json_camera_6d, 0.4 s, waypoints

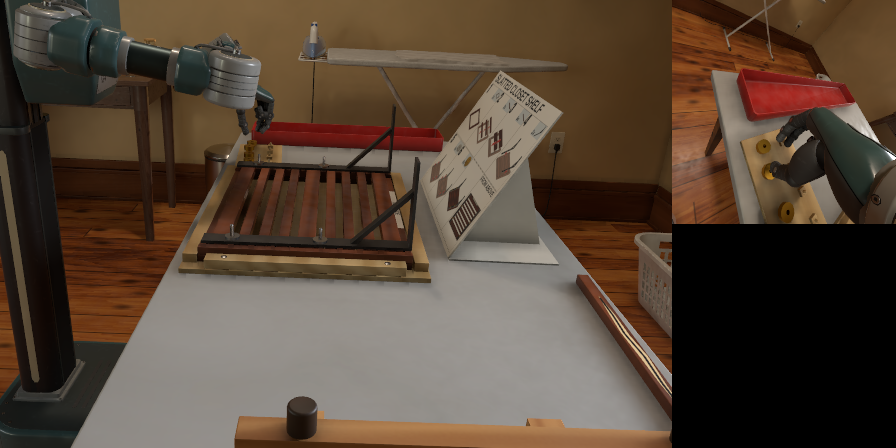R -211 -244 1634, -5 93 37, 71 -23 67, 30, tips 15 24 124, 24 69 126, 6 69 125, -10 41 66, -21 39 59. Base. Camera 464, 5 -93 -38
{"arm": {"position": [-0.211, -0.244, 1.634], "rotation": [-0.705, -0.298, 0.644, 0.708, -0.229, 0.668], "gripper": 0.030, "thumb": [0.015, 0.024, 0.124], "index": [0.024, 0.069, 0.126], "middle": [0.006, 0.069, 0.125], "ring": [-0.010, 0.041, 0.066], "little": [-0.021, 0.039, 0.059]}, "base": [0.000, 0.000, 0.000]}

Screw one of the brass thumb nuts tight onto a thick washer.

{"arm": {"position": [-0.218, -0.242, 1.658], "rotation": [-0.705, -0.302, 0.642, 0.707, -0.234, 0.667], "gripper": 0.030, "thumb": [0.015, 0.023, 0.125], "index": [0.024, 0.069, 0.126], "middle": [0.006, 0.070, 0.125], "ring": [-0.010, 0.041, 0.066], "little": [-0.021, 0.039, 0.059]}, "base": [0.001, 0.000, 0.001]}
